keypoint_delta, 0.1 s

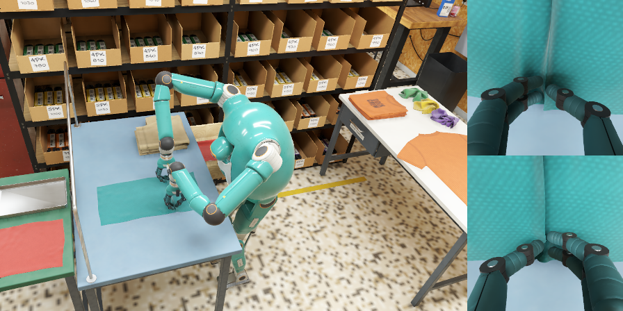R -206 1463 1484, -3 100 -1, -93 -3 -36, 4, tips 0 -10 143, 12 11 145, -12 11 145. L -141 1463 1303, -4 100 -2, 93 4 36, 4, tips 0 10 143, 12 -11 145, -12 -11 145. Base. Camera 2279, 6 65 76, 100 -10 0

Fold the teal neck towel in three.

R500504501504499502495499498t500496502i500502501m500502501 L493495498515499504507501501t500503501i500498501m500499501 B500500500
